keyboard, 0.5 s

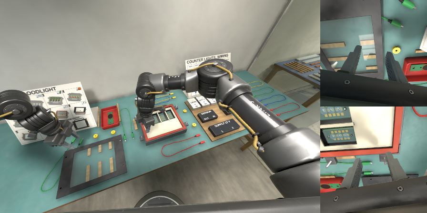R -82 559 355, -11 99 -2, 48 3 -88, 48. L -438 559 267, 12 99 3, -2 -2 100, 48. Base. Camera 1532, 0 74 67, 100 0 0

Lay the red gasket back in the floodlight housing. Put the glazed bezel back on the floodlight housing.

R> a35 s31 k2 e15 j1 L> a27 s13 k1 q9 l1
